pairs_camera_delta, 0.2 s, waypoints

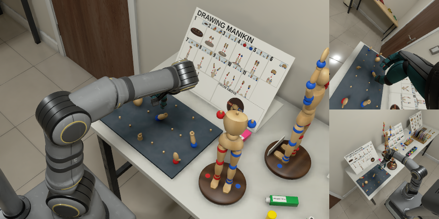R -16 -25 1116, 1 65 76, -49 -66 57, 27, tips 13 20 105, 20 59 105, 6 59 105. Base. Camera 1885, -1 -65 -76

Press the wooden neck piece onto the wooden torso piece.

position x=-36 y=+3 z=+39 rotation rx=-0.1 ry=-7.5 rz=-8.0 grip=-1 thumb thumb_x=+0 thumb_y=+0 thumb_z=+0 index index_x=+0 index_y=+0 index_z=+0 middle middle_x=+0 middle_y=+0 middle_z=+0 | base forward=+0 left=+0 turn_left=+0.0
